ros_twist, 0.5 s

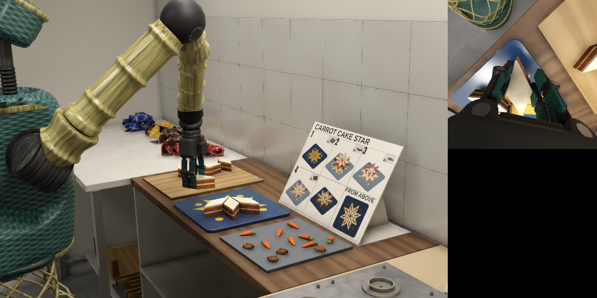R 592 -60 95, 0 1 -100, 87 49 1, 42. Base. Camera -271 -1744 677, 49 84 -25, 86 -51 -4

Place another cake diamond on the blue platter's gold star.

twist: {linear: {x: -0.011, y: -0.121, z: -0.004}, angular: {x: 0.00, y: 0.00, z: 0.35}}
gripper: {position: 0.041}
cmd_vel: {linear: {x: 0.000, y: 0.000}, angular: {z: 0.000}}
